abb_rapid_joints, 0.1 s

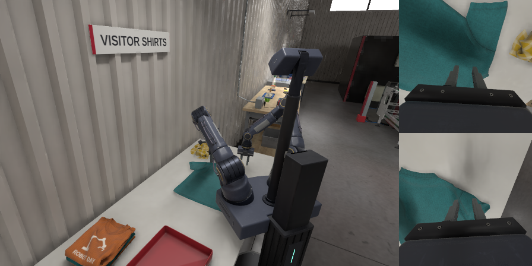R joints 6 46 19 109 -53 44 90, 434 -134 105, 0 0 -100, -61 -79 0, 32. L joints -3 58 15 84 -44 48 111, 549 72 105, 8 -4 -100, 92 -38 8, 32. Torso joints 590. Base. Camera -693 664 889, 86 -34 -39, -35 -94 4
T_ROB_R: MoveAbsJ [5.8,45.6,19.1,109.1,-52.8,43.7,90.4], vmax, fine, tool0;
T_ROB_R: g_MoveTo 31.7;
T_ROB_L: MoveAbsJ [-3.3,57.6,15.3,83.7,-44.3,48.2,111.4], vmax, fine, tool0;
T_ROB_L: g_MoveTo 31.9;
Set_torso [590.4];
Set_base [0.0,0.0,0.0];

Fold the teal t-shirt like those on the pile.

T_ROB_R: MoveAbsJ [5.1,44.2,18.2,111.4,-52.5,42.4,98.5], vmax, fine, tool0;
T_ROB_L: MoveAbsJ [-2.8,55.3,14.6,87.5,-43.9,46.9,113.6], vmax, fine, tool0;
Set_torso [588.5];
Set_base [0.0,0.1,0.0];
